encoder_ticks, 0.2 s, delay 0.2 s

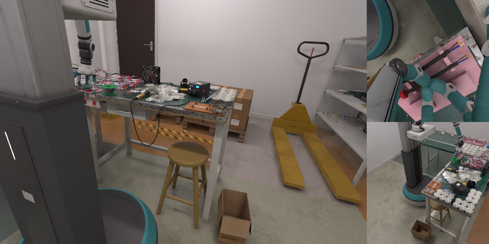R joints -42 72 83 18 29 25, 440 391 762, -13 7 -99, 99 3 -13, 1, tips 0 -7 132, 106 -34 134, 6 7 134, -6 7 133, -103 -34 138. Torso joints 825. Base. Camera -391 -547 1047, 87 30 -39, 35 -93 6
1571,2871,2988,2247,2377,2333,1,0,-7,132,106,-34,134,6,7,134,-6,7,133,-103,-34,138,825,0,0,2048

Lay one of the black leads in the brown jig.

1572,2854,3003,2248,2381,2332,0,0,-1,128,97,-31,141,2,2,128,-2,2,128,-99,-32,140,825,0,0,2048
